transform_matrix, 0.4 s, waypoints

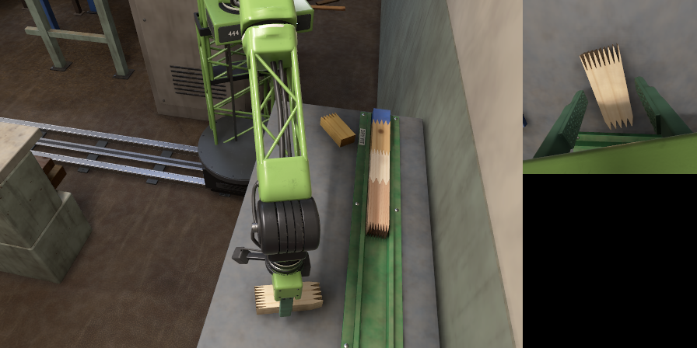R 1089 -180 38, 0 0 -100, -98 18 0, 70. Base. Camera 1419 -310 793, -64 17 -74, 27 96 -1
matrix: -0.185 -0.983 0.001 1.089 -0.983 0.185 -0.002 -0.180 0.002 -0.001 -1.000 0.038; gripper: 0.070
base: 0.000 0.000 0.000

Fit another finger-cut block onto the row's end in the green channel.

matrix: -0.184 -0.983 0.002 1.089 -0.983 0.184 -0.002 -0.181 0.002 -0.003 -1.000 0.021; gripper: 0.071
